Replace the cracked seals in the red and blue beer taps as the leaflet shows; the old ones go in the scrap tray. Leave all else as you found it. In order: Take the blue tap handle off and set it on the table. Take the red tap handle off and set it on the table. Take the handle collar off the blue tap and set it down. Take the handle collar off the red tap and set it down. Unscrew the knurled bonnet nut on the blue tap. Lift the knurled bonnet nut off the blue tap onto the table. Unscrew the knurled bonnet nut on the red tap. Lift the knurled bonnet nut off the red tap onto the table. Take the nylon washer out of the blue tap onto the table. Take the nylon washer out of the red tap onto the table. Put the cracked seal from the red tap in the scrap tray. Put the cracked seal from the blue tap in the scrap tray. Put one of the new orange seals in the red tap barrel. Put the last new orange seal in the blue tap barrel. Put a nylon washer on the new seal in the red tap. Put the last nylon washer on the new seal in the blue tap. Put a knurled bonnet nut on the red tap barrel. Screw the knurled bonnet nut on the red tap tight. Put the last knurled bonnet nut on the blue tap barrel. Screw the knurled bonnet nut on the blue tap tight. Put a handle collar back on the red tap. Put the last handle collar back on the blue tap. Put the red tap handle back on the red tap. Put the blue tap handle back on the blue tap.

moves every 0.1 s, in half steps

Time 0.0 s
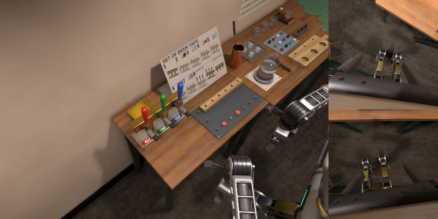C555 R614724362500600500561500579110e677681395 L552717309500600500560500580110e552675238

hold
R500496500 L500498500
R500490500e500490500 L500490500e500490500
R500480500e500478500 L500478500e500478500
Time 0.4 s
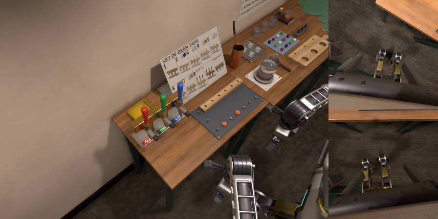C555 R614723362500600500561500579110e677680395 L552716309500600500560500580110e552674238

R500470500e500468500 L500468500e500466500
R500460500e500462500 L500460500e500460500
R500452500e500456500 L500452500e500456502
R500448500e500454498 L500448500e502454502
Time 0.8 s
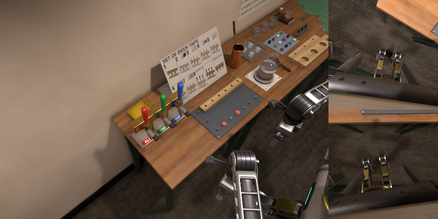C555 R614714362500600500561500579110e677672395 L552707309500600500560500580110e552666238

R500452500e500456498 L500454500e502456500
R500458500e500460500 L500458500e500460500
R500460500e500460500 L500460500e500460500
R500458500e500460500 L500458500e500460500
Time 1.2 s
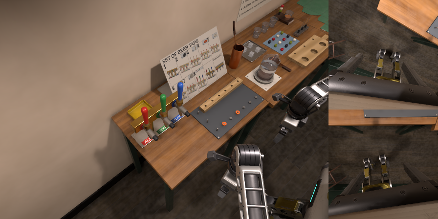C555 R614703362500600500561500579110e677663395 L552696309500600500560500580110e552657239

R500460500e500460500 L500460500e500460500
R500464500e500460500 L500462500e498460500
R500462500e500458500 L500462500e498460500
R500456500e500458500 L500458500e500458500
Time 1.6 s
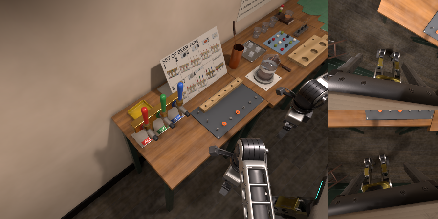C555 R615694362500600500561500579110e677654395 L552688309500600500560500580110e552648239

R500458500e500460500 L500458500e500458500
R500460500e500460500 L500458500e500458500
R500460500e500458500 L500458500e500458500
R500458500e500458500 L500460500e500458500
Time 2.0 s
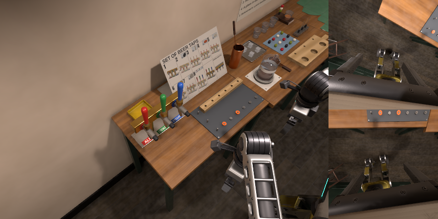C555 R614687362500600500561500579110e677645395 L552680309500600500560500580110e552639239

R500460500e500458500 L500460500e500458500
R500460500e500458500 L500460500e500458500
R500458500e500458500 L500458500e500458500
R500458500e500458500 L500458500e500458500
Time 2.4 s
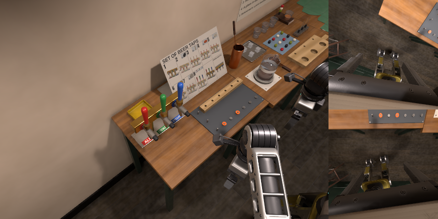C555 R615676362500600500561500579110e677636395 L552670309500600500560500580110e552630239

R500458500e500458500 L500458500e500458500
R500462500e500460502 L500462500e498460500
R500470500e500462502 L500470500e496462497
R500482500e500472502 L500482500e498472498
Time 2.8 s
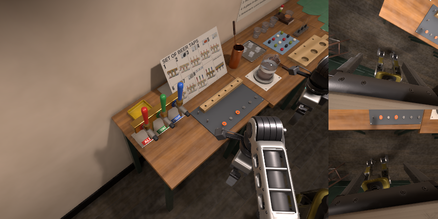C555 R614669362500600500561500579110e677627395 L552662309500600500560500580110e552621238

R500492500 L500492500
hold
hold
hold
hold
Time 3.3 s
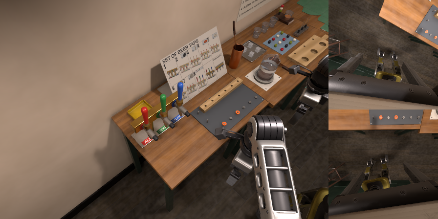C555 R614669362500600500561500579110e677626395 L552662309500600500560500580110e552620238

hold
B503500505
B508500513
B515500524
B522501534
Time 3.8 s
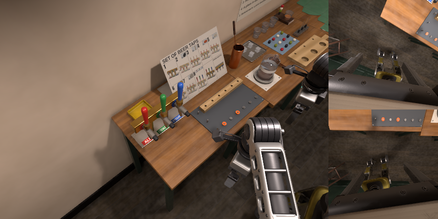C555 R609668362500600500558500582110e671626398 L549661307500600500557500582110e551620237

B528501544
R496500499 L496500497 B533502553
B537502561
B541502567
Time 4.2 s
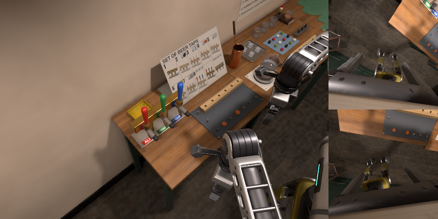C555 R586668363500600500545500589110e641626407 L535661299500600500544500590110e548620229

B545503572
B547504576
B549504579
B549503580
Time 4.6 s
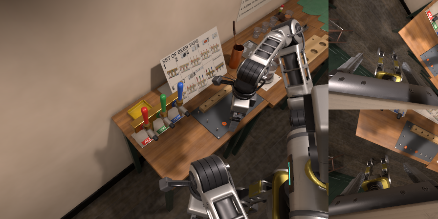C555 R552669357500600500524500597110e596626413 L517662283500600500523500597110e546620218

B549503580
B548504579
R500500498 B547504576
B544503571
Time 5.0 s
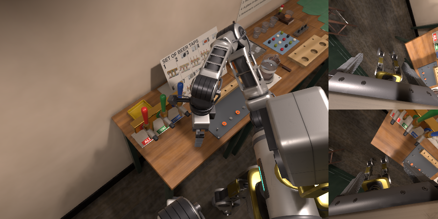C555 R520669342500600500500500600110e550626407 L503662262500600500499500600110e546620206

B541502565
B536502559
B531502551
L502500500 B526501542
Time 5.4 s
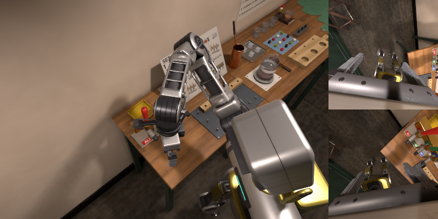C555 R500669328500600500484500599110e515626396 L496662247500600500483500599110e548620197

B520500532
B514500522
B507500512
R504498503 L502500502
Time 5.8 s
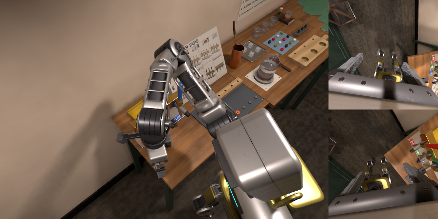C555 R490669319500600500475500597110e502626389 L493662238500600500474500597110e549620194

hold
L500498502
hold
hold
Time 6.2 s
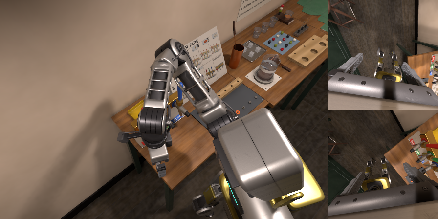C555 R490668320500600500475500597110e503626390 L493662238500600500474500597110e549620194

hold
hold
B500500498
B500500490
B500500480
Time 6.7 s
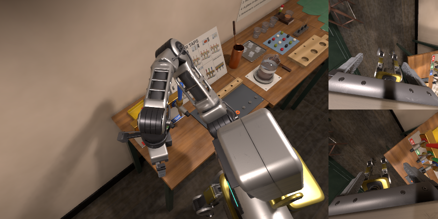C555 R491668320500600500476500597110e504626391 L493662239500600500475500597110e548620195

L500500502 B500500469
R500500502 B500500459
L500500502 B500500450
B500500442
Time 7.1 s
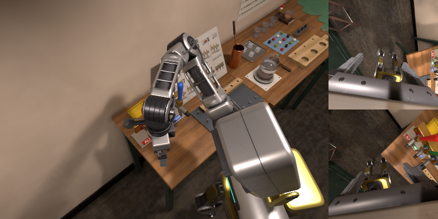C555 R494668330500600500487500599110e515626398 L486662249500600500487500599110e536620198

R502500502 B500500435
B500500429
L500500502 B500500424
B500500421
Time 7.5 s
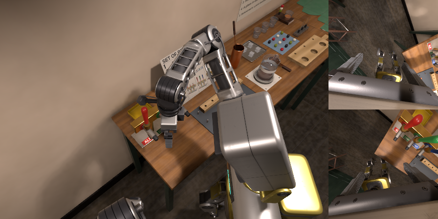C555 R501668344500600500505500600110e537626408 L478662265500600500505500600110e516620209

B500500420
B500500420
B500500421
B500500424
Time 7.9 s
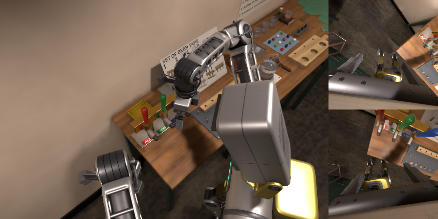C555 R515668362500600500532500595110e564626414 L473662292500600500531500595110e496620225

B500500429
B500500435
B500500441
B500500449
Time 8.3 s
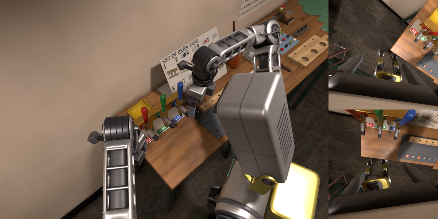C555 R529668372500600500550500586110e587626413 L473662312500600500550500587110e482620242

B500500458
R498500500 L498500498 B500500468
B500500478
B500500489
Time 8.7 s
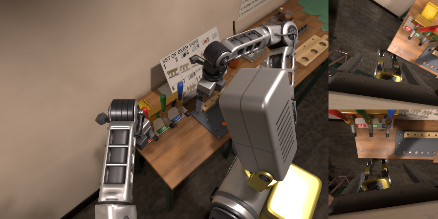C555 R536668377500600500559500581110e598626411 L475662322500600500558500581110e477620251

R498500498 L500500498
hold
hold
hold
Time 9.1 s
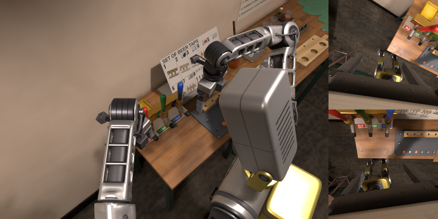C555 R537668376500600500559500581110e599626411 L475662323500600500559500581110e477620252

R500498502500500500460 L498498500500500500460
R497488506500502500460 L491486494500500500460
R489480514500504500460 L478474488500500500460
R475482536500506500474 L449476477500500500460
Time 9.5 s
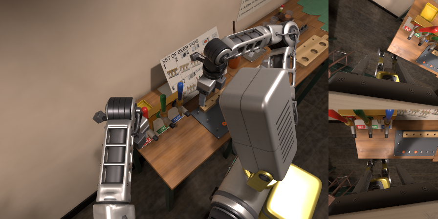C555 R536666378500600500560500580061e598625411 L473659321500600500559500581070e477620251

R462492558500508500500 L423488464500500500460
R451512571500510500500e480510509 L408508458500500500486e484524475
R449532574500512500500e478514510 L406524457e484526477
R453548573502512500500e476522512 L410538458e481532479
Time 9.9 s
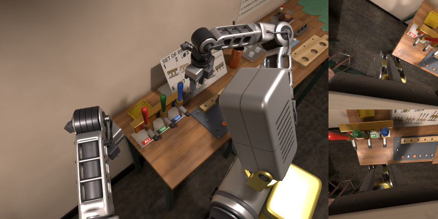C555 R526668392500600499566500575045e594628413 L455659313500600500559499581026e473625246

R456558569502512500500e475526514 L416550459e481536480
R459566564502512500500e475526514 L421558462e481536480
R459568560500512500500e475526514 L428560467e482534485
R465570553500512502500 L449554477e486526489
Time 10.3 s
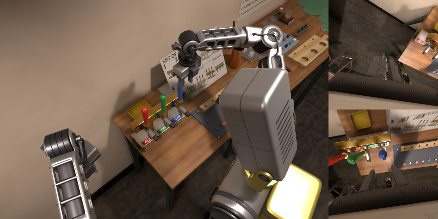C555 R517682406501600500573500569045e588633416 L438671305500600500559500581026e469633243

R470572544502512502500 L473544489
R483566526 L491524494
R494554509500504500500
R500538502
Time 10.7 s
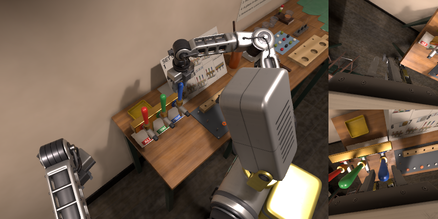C555 R513696412500600500577500564045e585639418 L434677303500600500559500581026e468635241

R500524500
R500510500
hold
hold
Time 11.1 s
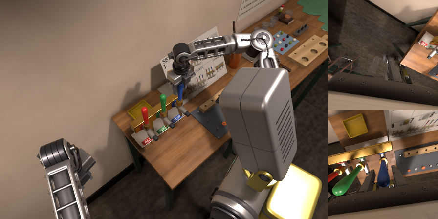C555 R513699412500600500577500564045e585640419 L434677303500600500559500581026e468635241

R500500500500500500460
R500500500500500500460
R500500500500500500472
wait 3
R500498500
R500492500
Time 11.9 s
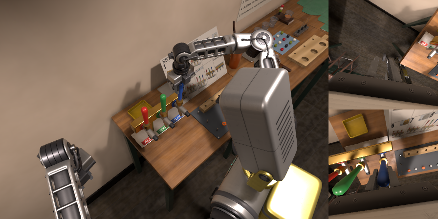C555 R513699412500600500577500564026e585640419 L434677304500600500559500581026e468635241

R500480500
R500460500
R500446498
R500440498
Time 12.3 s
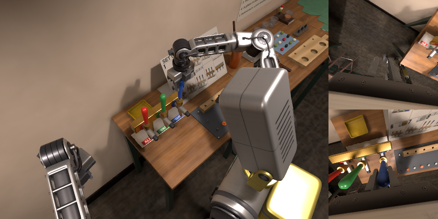C555 R513695413500600500577500564026e585638418 L434677304500600500559500581026e468635241

R500434498e502474486
R508440501e506476489
R519466505e517488495
R536492512
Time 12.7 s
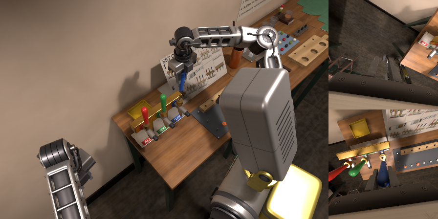C555 R515681413500600500577500564026e587634416 L434677303500600500559500581026e468635241

R554512517
R559542522
R555570524
R543590522
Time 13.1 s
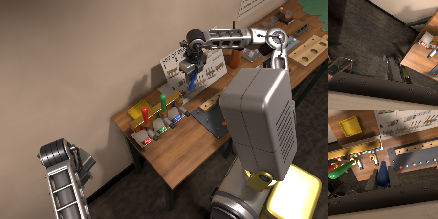C555 R527690417500600500577500564026e599640420 L434677303500600500559500581026e468635241

R533600518e536540514
R530602515e531538511
R528600513e527540511
R531602511e527548511
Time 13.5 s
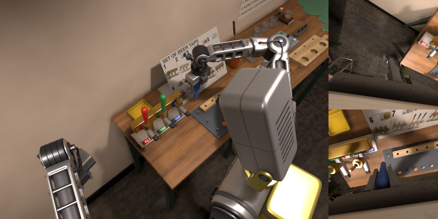C555 R534711421500600500577500564026e605649423 L434677303500600500559500581026e468635241

R531600511e525554510
R529598509
R525594506e519548505
R518576503
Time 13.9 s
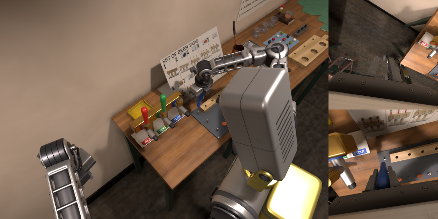C555 R540733422500600500577500564026e610660424 L434677304500600500559500581026e468635241

R508552501
R500526500 L500500500
hold
R500500500
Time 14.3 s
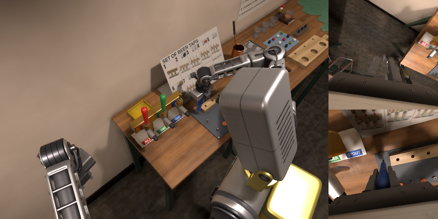C555 R541740422500600500577500564026e609663425 L434677304500600500559500581026e468635241

hold
R500500500
R500506500
R500512500
R500516500
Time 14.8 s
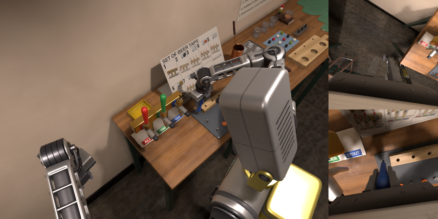C555 R541742423500600500577500564026e609663425 L434677304500600500559500581026e468635241

R500518500
R500518500
R500518500
R500520500
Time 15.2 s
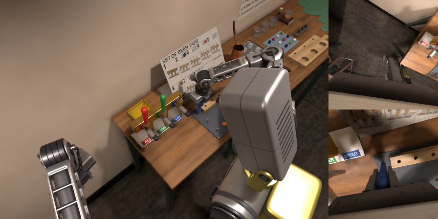C555 R541746423500600500577500564026e608664425 L434677304500600500559500581026e468635241

R500526500
R498526500
R500520500
R500510500
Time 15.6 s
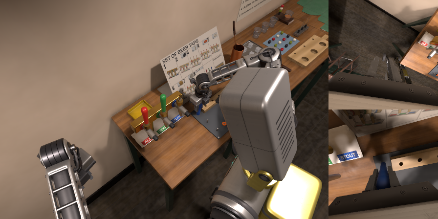C555 R541751423500600500577500564026e606666425 L434677304500600500559500581026e468635241

R500504500
hold
hold
R500500500500498500520
hold
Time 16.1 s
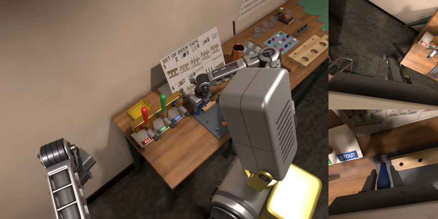C555 R541751423500600500576500565046e606666425 L434677304500600500559500581026e468635241

hold
hold
R500492500
R500476500
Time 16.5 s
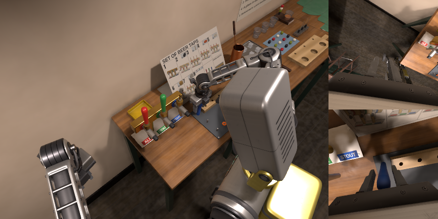C555 R541750422500600500576500565046e607666425 L434677304500600500559500581026e468635241

R500450500
R498422502
R490404498
R481396495
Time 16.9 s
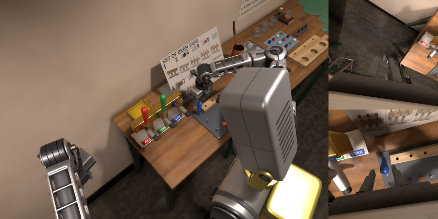C555 R539732422500600500576500565046e610663425 L434677304500600500559500581026e468635241

R471402483
R457412468
R445424454500500500500e443456498
R437434442
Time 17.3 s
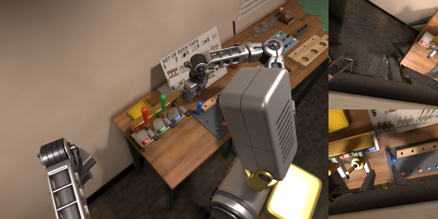C555 R529714415500600500576500565046e603655424 L434677304500600500559500581026e468635241

R434442436
R433448432
R433450432
R431452431e420460472
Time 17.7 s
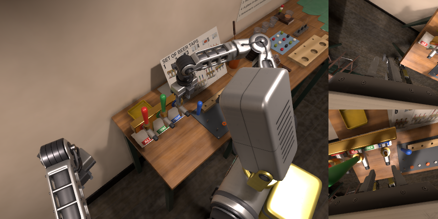C555 R515703400500600500576500565046e586647422 L434677304500600500559500581026e468635241

R428454433e419460466
R426456434e419468462
R424458436e418474457
R419460441e417478449
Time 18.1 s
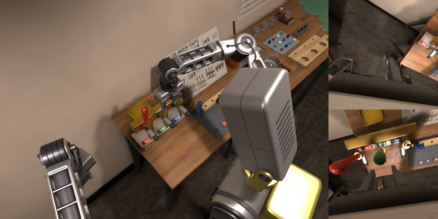C555 R501694388500600500576500565046e568639413 L434677304500600500559500581026e468635241

R413466449
R408472458
R415488475
R430508496
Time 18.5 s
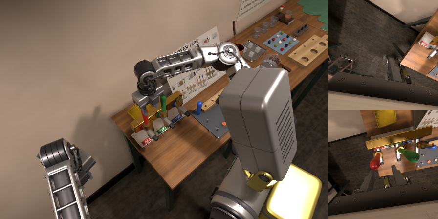C555 R482688379501600500576500565046e550638401 L434677303500600500559500581026e468635241

R452530508
R476546508
R493546505
R500534502
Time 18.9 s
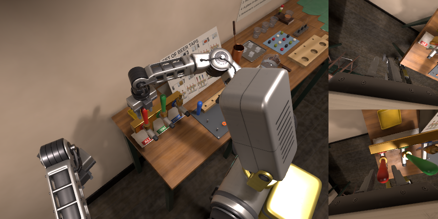C555 R475697380500600500576500565046e545643399 L434677304500600500559500581026e468635241

R500518500
R500508500
hold
hold
hold
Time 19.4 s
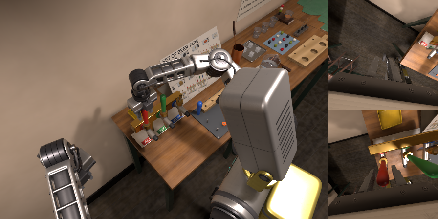C555 R475699380500600500576500565046e545644399 L434677304500600500559500581026e468635241

R500500500500500500460
R500500500500500500460
R500500500500500500466
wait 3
R500494500
R500486500
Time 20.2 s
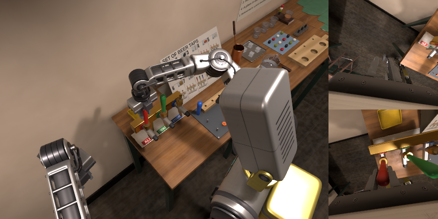C555 R475699380500600500576500565026e545644399 L434677304500600500559500581026e468635241

R500470500
R500452500
R500440500
R500438498
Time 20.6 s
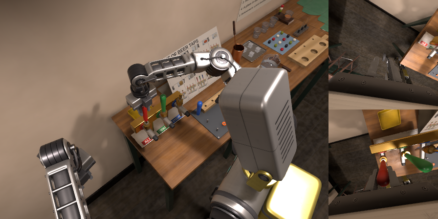C555 R475693380500600500576500565026e545642398 L434677304500600500559500581026e468635241

R504434499e507470485
R512444500e510472492
R530472505e524480512
R555496510e548486539
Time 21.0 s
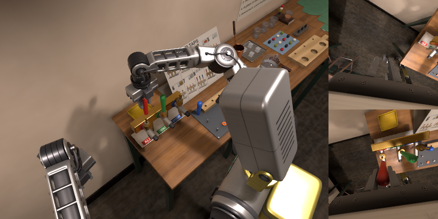C555 R478680380500600500576500565026e548636397 L434677303500600500559500581026e468635241

R578512516e570492555
R592526520
R596540521
R594548522
